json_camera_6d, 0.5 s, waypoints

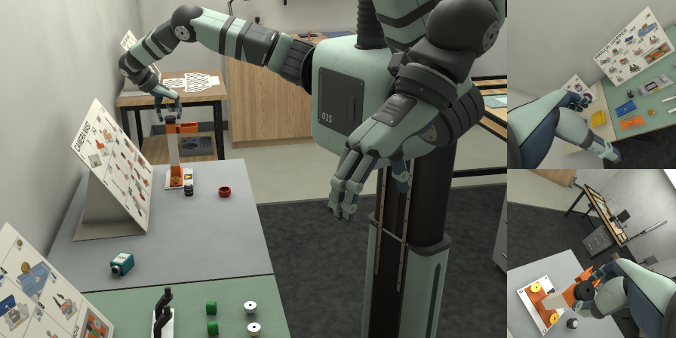R -258 -161 1549, 4 91 41, 94 -17 29, 26, tips 13 12 104, 13 66 105, 6 36 62, -8 34 55. L 133 30 567, 3 91 42, 87 -23 43, 81, tips 13 10 103, 18 -89 104, 3 -89 105, -11 -90 102. Base. Camera 710, -3 -91 -42
{"right": {"position": [-0.258, -0.161, 1.549], "rotation": [-0.331, -0.378, 0.865, 0.943, -0.169, 0.287], "gripper": 0.026, "thumb": [0.013, 0.012, 0.104], "index": [0.013, 0.066, 0.105], "middle": [0.006, 0.036, 0.062], "ring": [-0.008, 0.034, 0.055]}, "left": {"position": [0.133, 0.030, 0.567], "rotation": [-0.486, -0.353, 0.799, 0.874, -0.229, 0.429], "gripper": 0.081, "thumb": [0.013, 0.010, 0.103], "index": [0.018, -0.089, 0.104], "middle": [0.003, -0.089, 0.105], "ring": [-0.011, -0.090, 0.102]}, "base": [0.000, 0.000, 0.000]}

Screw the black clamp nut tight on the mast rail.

{"right": {"position": [-0.258, -0.160, 1.546], "rotation": [-0.331, -0.378, 0.865, 0.943, -0.169, 0.287], "gripper": 0.027, "thumb": [0.013, 0.012, 0.104], "index": [0.013, 0.065, 0.105], "middle": [0.006, 0.036, 0.062], "ring": [-0.008, 0.034, 0.055]}, "left": {"position": [0.133, 0.029, 0.567], "rotation": [-0.486, -0.355, 0.799, 0.874, -0.230, 0.429], "gripper": 0.081, "thumb": [0.013, 0.010, 0.103], "index": [0.018, -0.089, 0.104], "middle": [0.003, -0.089, 0.105], "ring": [-0.011, -0.090, 0.102]}, "base": [0.000, 0.000, 0.001]}
